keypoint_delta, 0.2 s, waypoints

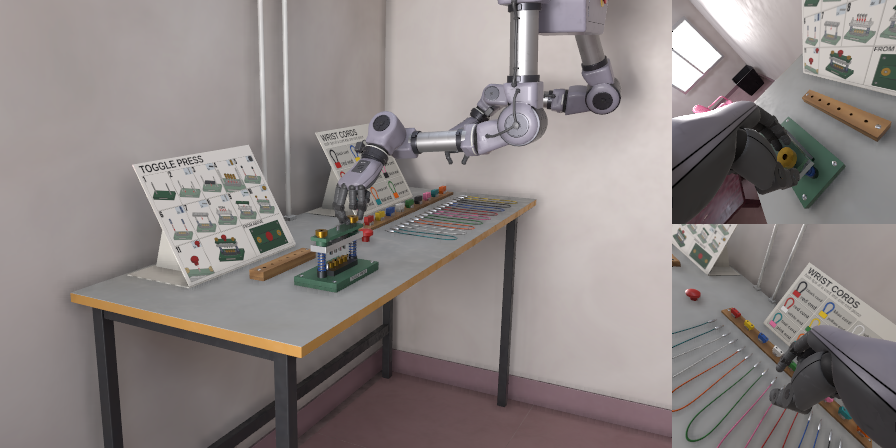R 378 313 2210, -3 99 -13, -97 0 25, 13, tips 15 27 125, 22 67 126, 5 43 74, -11 40 66, -27 38 59. L 36 365 1638, 0 100 2, 71 -1 70, 35, tips 15 -22 124, 23 -72 125, 5 -72 125, -11 -40 66, -27 -38 59. Base. Camera 496, 0 23 97, 100 0 0

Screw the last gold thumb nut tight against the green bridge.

R500500500495500501504500498t500500500i500500500m500500500r500500500l500500500 L501499500476500516521500479t501501500i500500500m500500500r500500499l500500500 B500500500
